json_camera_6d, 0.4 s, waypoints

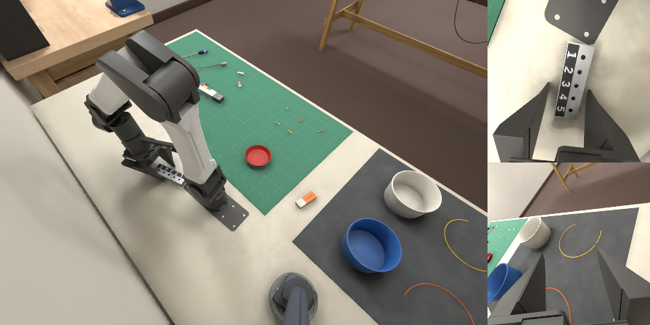R 575 251 448, 8 -57 82, 91 38 17, 75. L -226 27 725, 19 63 75, -44 74 -51, 54. Camera 1453, 0 -55 -83
{"right": {"position": [0.575, 0.251, 0.448], "rotation": [0.403, -0.730, -0.552, 0.911, 0.376, 0.169], "gripper": 0.075}, "left": {"position": [-0.226, 0.027, 0.725], "rotation": [0.878, 0.229, -0.421, -0.438, 0.739, -0.511], "gripper": 0.054}}

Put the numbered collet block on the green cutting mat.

{"right": {"position": [0.575, 0.251, 0.448], "rotation": [0.403, -0.730, -0.552, 0.911, 0.376, 0.169], "gripper": 0.075}, "left": {"position": [-0.225, 0.026, 0.726], "rotation": [0.878, 0.229, -0.421, -0.436, 0.746, -0.503], "gripper": 0.031}}
